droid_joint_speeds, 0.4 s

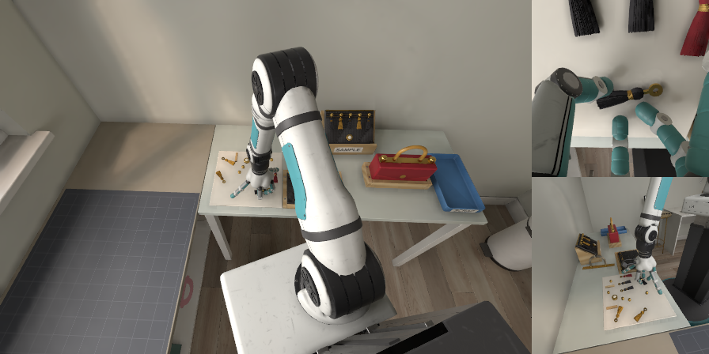R joints 0 51 112 0 18 164, 519 2 26, 0 0 -100, -96 -27 0, 34, tips 0 -25 147, 113 -37 129, 15 20 147, -15 20 147, -111 -36 131. Torso joints 750. Camera 10 163 924, 52 -19 -83, -34 -94 0

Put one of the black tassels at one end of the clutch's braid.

[0.00, 0.03, -0.01, 0.00, -0.02, 0.00, 0.79, 0.000, 0.004, 0.000, 0.000, 0.000, 0.000, -0.004, -0.004, 0.000, 0.003, -0.004, 0.000, 0.000, 0.000, 0.000, 0.000]
